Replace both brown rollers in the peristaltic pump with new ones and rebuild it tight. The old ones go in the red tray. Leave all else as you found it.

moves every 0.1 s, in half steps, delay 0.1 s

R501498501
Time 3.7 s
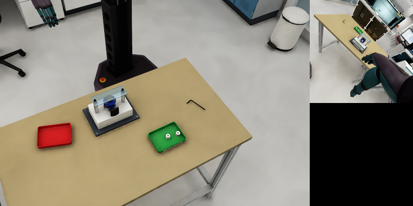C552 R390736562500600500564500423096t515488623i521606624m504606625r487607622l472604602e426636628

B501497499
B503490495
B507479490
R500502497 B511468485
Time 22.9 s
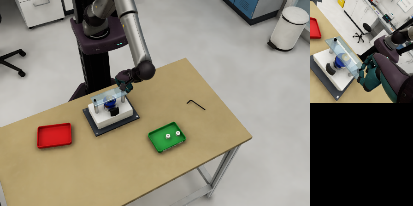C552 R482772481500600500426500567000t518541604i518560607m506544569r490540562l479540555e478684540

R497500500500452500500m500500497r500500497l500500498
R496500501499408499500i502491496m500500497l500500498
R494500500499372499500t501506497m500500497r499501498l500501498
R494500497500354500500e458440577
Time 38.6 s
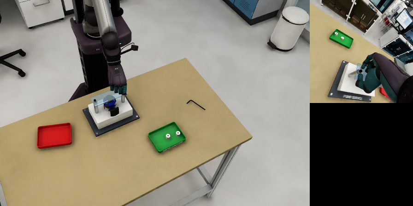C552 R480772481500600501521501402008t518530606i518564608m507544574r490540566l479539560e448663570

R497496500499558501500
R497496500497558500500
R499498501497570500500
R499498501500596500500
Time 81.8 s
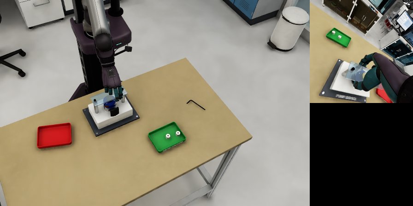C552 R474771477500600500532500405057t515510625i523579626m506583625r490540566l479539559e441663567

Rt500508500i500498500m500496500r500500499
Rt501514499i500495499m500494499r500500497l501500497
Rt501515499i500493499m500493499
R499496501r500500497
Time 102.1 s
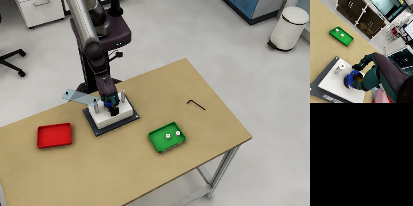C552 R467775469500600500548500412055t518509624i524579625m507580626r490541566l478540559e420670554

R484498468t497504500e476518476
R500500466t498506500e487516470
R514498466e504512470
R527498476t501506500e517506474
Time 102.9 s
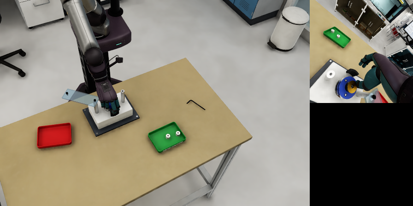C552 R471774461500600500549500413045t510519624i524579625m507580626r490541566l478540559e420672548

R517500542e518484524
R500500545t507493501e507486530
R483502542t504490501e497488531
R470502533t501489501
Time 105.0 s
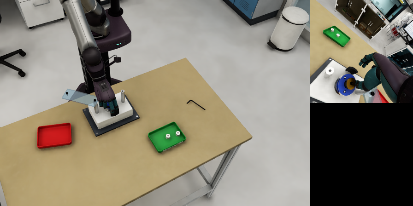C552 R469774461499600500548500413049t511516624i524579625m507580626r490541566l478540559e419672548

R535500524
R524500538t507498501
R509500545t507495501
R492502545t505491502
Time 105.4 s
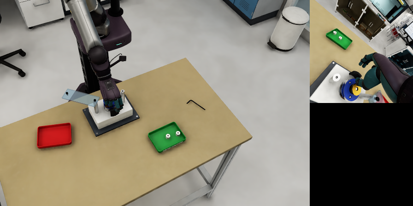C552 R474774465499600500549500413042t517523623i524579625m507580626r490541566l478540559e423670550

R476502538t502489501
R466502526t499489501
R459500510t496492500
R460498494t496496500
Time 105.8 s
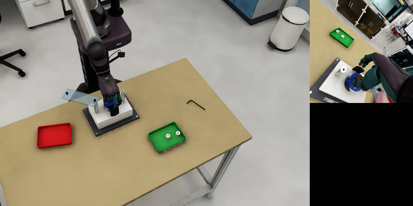C552 R470774469499600500548500412053t520511625i524579625m507580626r490541566l478540559e421669554

R466498480t495499500
R479498470t497503500
R491500466
R506500466t499505500
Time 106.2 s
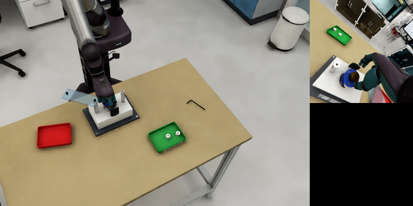C552 R465774465500600500548500412054t514510625i524579625m507580626r490541566l478540559e417671552

R521498470
R532498482t501505500
R540498494
R538498510t505505500
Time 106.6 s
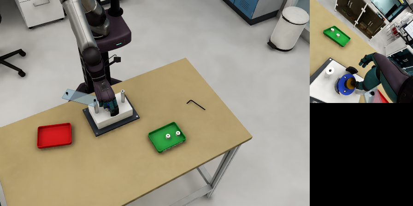C552 R469774461499600500548500413051t510514624i524579625m507580626r490541566l478540559e419672548

R535498524t507504500
R524498538t509500500
R511500545t509496500
R492502545t507492501
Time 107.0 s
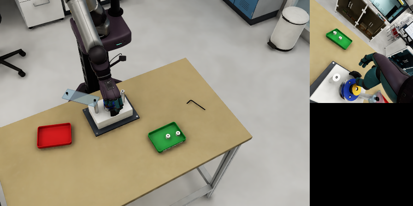C552 R474774465500600500549500413041t517523623i524579625m507580626r490541566l478540559e423670550

R476502538t503490501
R466500526t499489501
R459500510t496491501
R460500494t496495500
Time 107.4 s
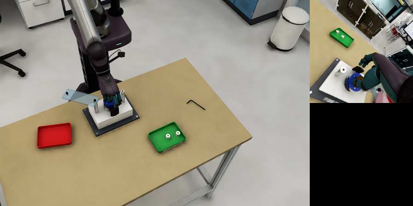C552 R470774469499600500548500412053t520512625i524579625m507580626r490541566l478540559e421669555

R466500480t495498500
R479498470t496500500
R491498466t497502500
R506498466t499504500
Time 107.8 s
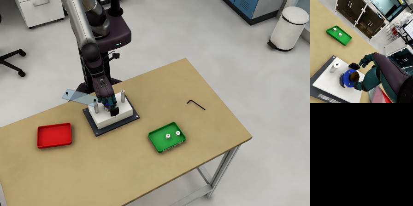C552 R465774465500600500548500412056t515509625i524579625m507580626r490541566l478540559e417671552

R521498470t500506500
R532498482
R540498494t503506500
R538498510t505506500
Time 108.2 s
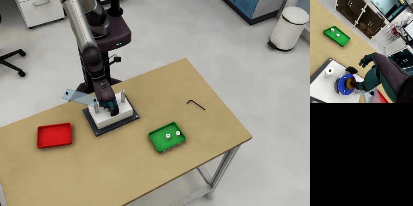C552 R469774461499600500548500413050t509514624i524579625m507580626r490541566l478540559e420672548

R535498524t507505500
R524500538t509501500
R511500545t509497501
R492500545t507492501
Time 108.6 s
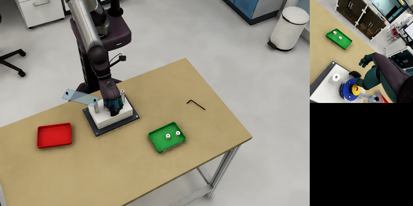C552 R474774465499600500549500413041t516523623i524579625m507580626r490541566l478540559e423670550

R477502540t503490501
R466502526t500489501
R458500511t496490501
R460500494t495494500
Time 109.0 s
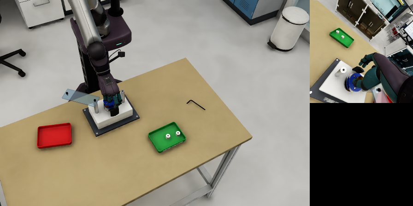C552 R470774469499600500548500412052t521512625i524579625m507580626r490541566l478540559e421669555

R466498480t495498500e463514489
R479498470t497502500e472516477
R490498465t497504500e483516472
R507498465t498505500e500514472
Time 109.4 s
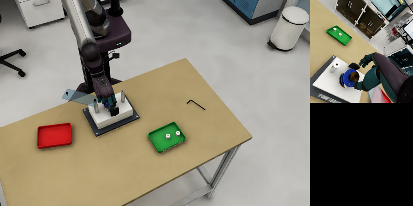C552 R465774465500600500548500412055t515510625i524579625m507580626r490541566l478540559e417671552

R521498470e511510472
R532498482t501505500e521504479
R538498496e527498487
R540498511t505505500e530492498
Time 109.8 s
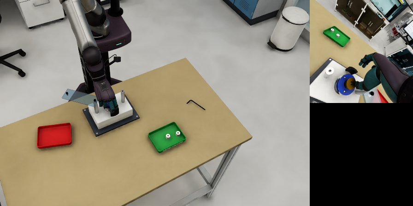C552 R469774461499600500548500412051t510514624i524579625m507580626r490541566l478540559e419672548

R535498524e530488510
R524500538t509500500
R510500544t509495500
R492502545t507492501
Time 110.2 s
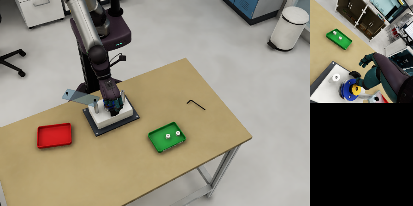C552 R474774465500600500549500413042t517522623i524579625m507580626r490541566l478540559e422670550

R476500538t503490501
R465500524t499493501
R462498510t497495500
R459500502t496498500
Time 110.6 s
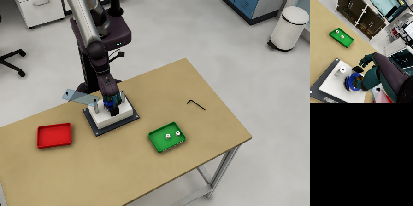C552 R469774469499600500548500412053t519511624i524579625m507580626r490541566l478540559e420669555

R463498500t496499500
R477498511t497502500
R493498524t498503500
R503498525
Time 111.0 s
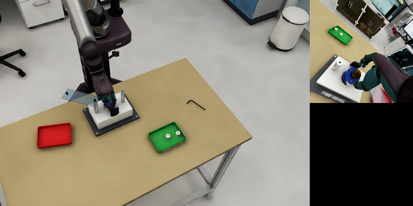C552 R465774471500600500548500412051t515513625i524579625m507580626r490541566l478540559e417669557

R504498518
Rt500501500
hold
hold
hold
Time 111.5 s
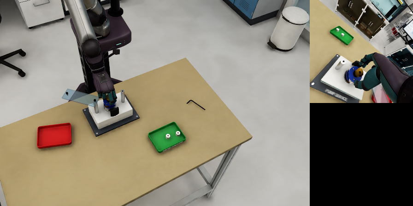C552 R466773472500600500548500412050t515514625i524579625m507580626r490541566l478540559e418669558

Rt500505500i500496501m500495500
hold
Rt500505500i500495500m500495500
Rt500504500i500494500m500495500
Rt500504500i500494500m500495500
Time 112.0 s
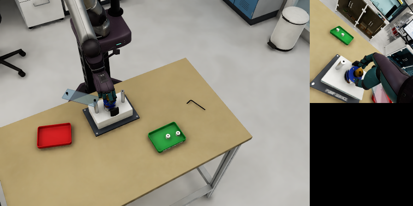C552 R466773472500600500548500412038t515520625i524573626m507573626r490541566l478540559e418669558

Rt500504500i500494500m500494500
Rt500505500i500494500m500494500
Rt500505500i500494500m500494500
Rt500505500i500494500m500494500
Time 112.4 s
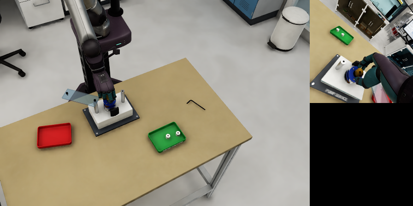C552 R466773472500600500548500412026t515525625i524565626m507566626r490541566l478540559e418669558

Rt500502500i499498500m500499500
Rt500507498i499496498m499497498
Rt501513496i499493497m499494497r500500497l501500498
R499498501t501518495i499490497m499491497
R499490501m500492497r500500497l501500497
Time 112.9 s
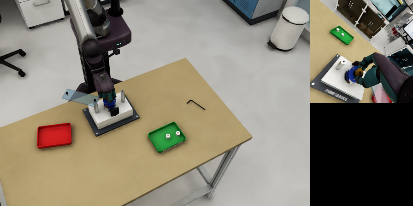C552 R466774472500600500548500412022t515527624i524564625m506564625r490541564l479540558e418669558

R499480501m500491497r500500497
R503470497500498500500l501500498
R507466490500496500500r500500497l500500498
R521472470500490500500
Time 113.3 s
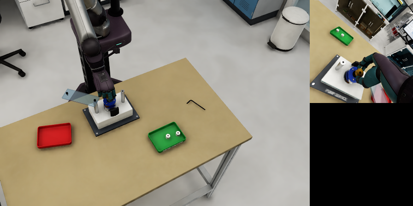C552 R466771472499600500549500413021t515527624i525563625m506564625r490540561l479540555e418668560

R539482449501482499500r500501497l500500498
R562492421501470499500
R576498398500460500500r500501498l500501498
R583506391499454499500
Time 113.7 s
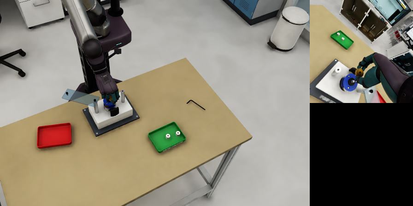C552 R474768461500600501561501421021t515527624i525563625m506564625r490541557l479540553e414675547

R579514395499452499500
R569528411499456499500t502517495r499501499l500501499
R558540425499460499500
R546558442497464500500
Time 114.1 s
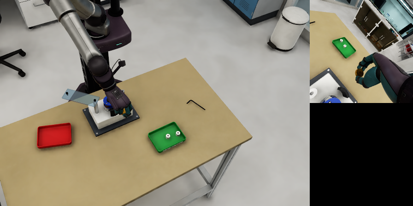C552 R485771446500600501577501436021t515527624i525563625m506564625r490542556l478541552e413690526

R535574456497468500500e501596419
R521596473500474500500
R511612486500480500500
R506622494
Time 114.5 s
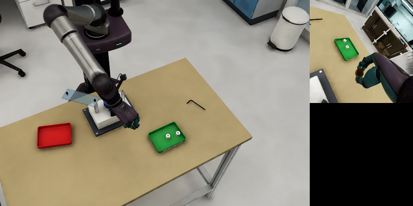C552 R491783439500600501587501451021t515527624i525563625m506564625r490542556l478542551e413705514

R503620500
R499600501
R500576503t501514496i498493498m500493497r500501500
R500546503t500505499i499497499m500497499
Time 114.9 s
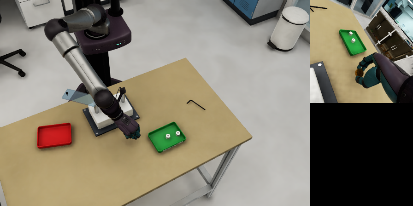C552 R491802438500600501589501454021t515527624i525563625m506564625r490542556l478542551e413715509

Rt500499500i500501500m500501500r500499500
Rt500497500i501503500m500503500r500499500
Rt500496500i500505500m500505500
Rt500489500i500513500m500512500r500498502l500499503
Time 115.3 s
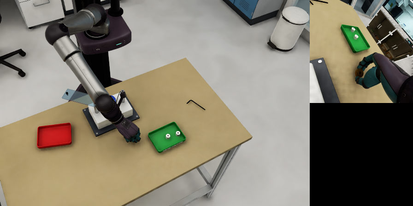C552 R491806439500600500589500454027t515524624i525565625m507566625r490542556l478541551e413716508

Rt500493500i499511500m500510500r500499506
Ri499506500m500506500l501497504
Rm500501500r500500503l501499504
Rr500500502l501500504
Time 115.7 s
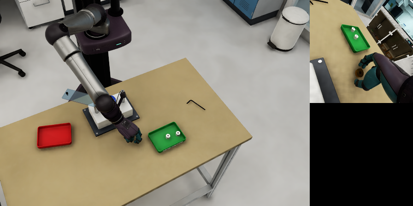C552 R491806439500600500589501454045t515517624i524576626m507577626r490541562l479539556e413716508

Rt500501500r500500502
Rr500500502l500500502
Rr500500502
Rr500500502
hold
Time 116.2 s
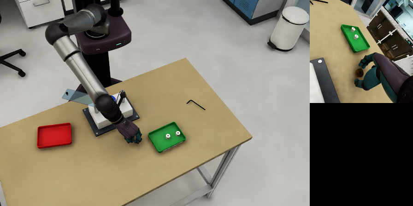C552 R491806439500600500589501454044t515517624i524576626m507577626r490540566l478539559e413716508

hold
R499488501
R499478501
R499470501
R500470503
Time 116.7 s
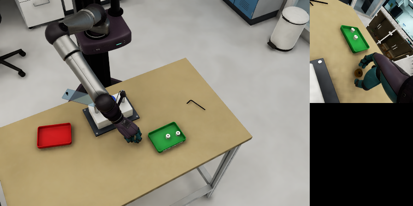C552 R491804439500600500589501454044t515517624i524576626m507577626r490540566l478539559e413715509

hold
hold
hold
hold
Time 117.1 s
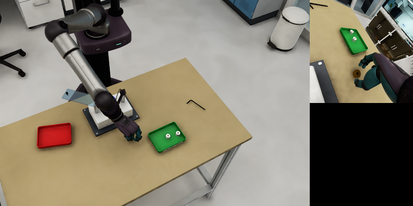C552 R491801439500600500589501454044t515517624i524576626m507577626r490540566l478539559e413713510

hold
Rt500497501i499505501m499495498
Rt500488501i497514501m498480487
Rt500478500i494523499m499473471
Rt501476498i494522497m501475459
Rt501483497i495514497m502488466
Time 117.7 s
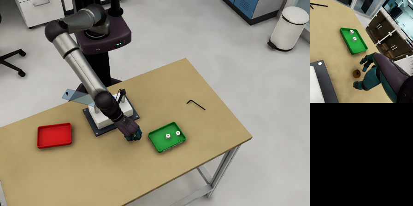C552 R491801439500600500589501454058t515500625i519596626m505551602r490540566l478539559e413713510

Rm501496484
Rm500499494
Rm500500497
hold
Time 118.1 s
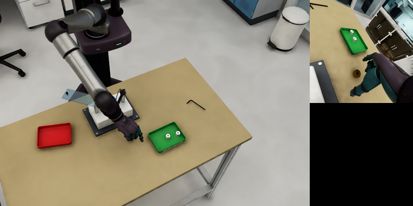C552 R491801439500600500589501454071t516488623i515606624m506543577r490540566l478539559e413713510

R500496503t500504501i500496501
R500480503t499518502i499482502m500500499
R500458503t499509502i499492502
R500424500i500498500
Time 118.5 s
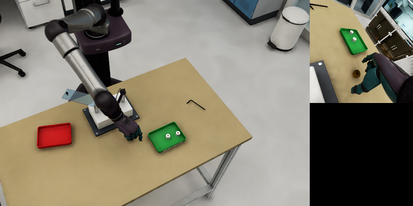C552 R491799439500600500589501454053t515500625i515593626m506543574r490540566l478539559e413712510

R499394501t500504500i500497500e496458524
R499376501t500503500i500497500
R497374506t500503500i500496500
R492384514501500499500t500503500i500497500
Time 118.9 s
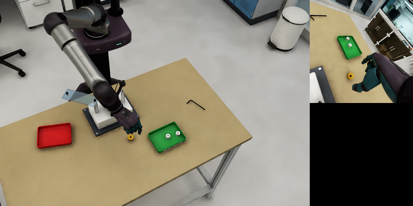C552 R491781439500600500589500454050t515502625i515591626m506543574r490540566l478539559e413704515

R483398526i500497500
R472416540504498499500i500497500
R461434554504498499500
R448452569506500497500t501508500i501492500m500500498r500500498l501500499
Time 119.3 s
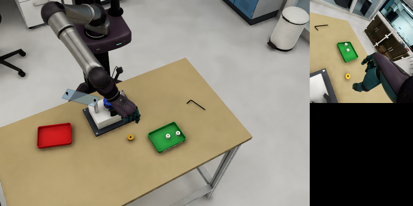C552 R486766445501600502589500454045t515505625i515587626m506543574r490540566l478539559e409696522

R437466584506500497500t500499500i500501500m500501500r500500501l501500500
R425480598506500497500t500499500i500502500m500500501r500500501e431464586
R417490609506500497500l500500501e425470598
R420496609506500497500e430476596
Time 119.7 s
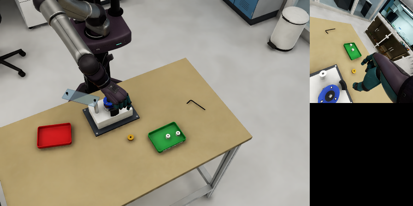C552 R474762460502600504589500454044t515506625i515587626m506543574r490540566l479539560e399690535

R430500596
R448512572
R468526547503500500500
R483552526
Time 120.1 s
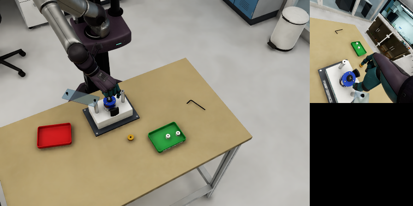C552 R467764471503600505589500454044t515506625i515587626m506543575r490540566l479539560e391687547

R493574513
R499582504
R500578503
R500556503
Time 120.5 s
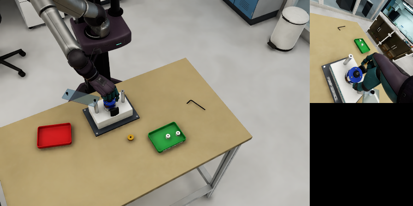C552 R466776472503600506589500454044t515506625i515587626m506543575r490540566l479539560e389691544

hold
hold
hold
hold
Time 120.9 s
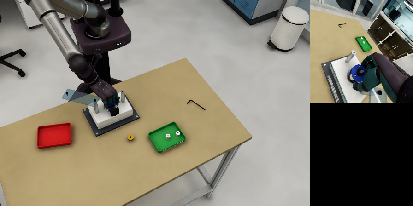C552 R466780472503600506589500454044t515506625i515586626m506543575r490540566l479539560e389693542

Ri500499500
Rt500502500i500497500
R500500500
Rt500502500i500496500
Rt500502500i500496500
Ri500496500
Rt500502500i500496500
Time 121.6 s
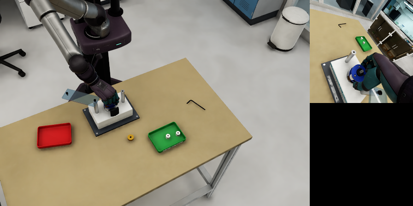C552 R466780472503600506589500454038t515509625i515581626m506543575r490540566l479539560e389693542

Rt500502500i500500499
Rt500502500
Rt500503500
hold
Rt500499500i500498501
Rt500506499i500491500m500500498r500500499l500500499
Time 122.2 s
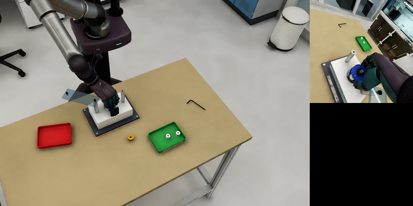C552 R466780472503600506589500454036t515511625i515580625m506543574r490540566l479539560e389693542

Rt501514498i502484498m500500497r500500497l500500497
Rt501518497i502481497m500500497l501500497
Rm500500497r500500497
Rt501520498i502480497m500500497r500500497l501501498
R500488503m500500497l500500498
R500474503m500500497r500500497l500500498
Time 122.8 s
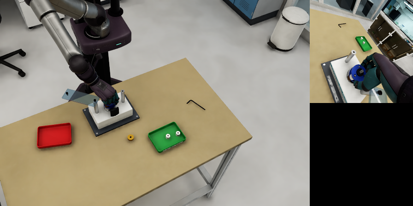C552 R466780472503600506589500454034t515513624i516579625m506543569r490540562l479540556e389693542

R500454503t501519497m500500497l500500498
R501440501m500500497r500501497l500501498
R508438491
R520446477m500501497r500501498l500501498
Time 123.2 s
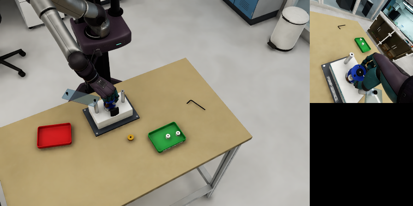C552 R466773472503600506589500454034t515512624i516579625m506544565r490541559l479540553e390690545

R537460455
R554476432
R566488414m500501499r499501499l500501499
R575496402e559540404
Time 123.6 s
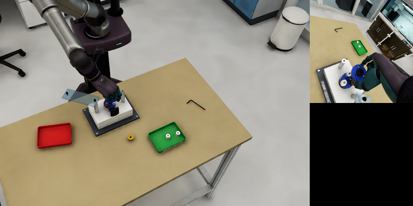C552 R473767462503600506589500454035t515512624i516579625m506545563r490542557l478541551e396691537

R575504405e562546406
R570514412e561548414
R561526425e558546425
R551536435
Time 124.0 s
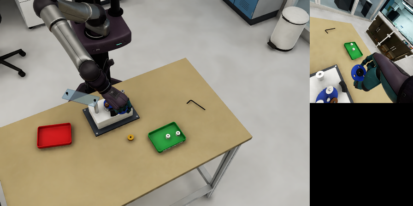C552 R483768449503600507589501454035t515512624i516579625m506545562r490542556l478542551e406698523

R541550448
R531562460
R521568473
R513566484
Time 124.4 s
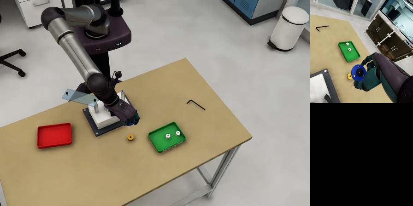C552 R490777440503600507589501454035t515512624i516579625m506545562r490542556l478542551e412705515

R506550494t502520497r500501499
hold
hold
hold
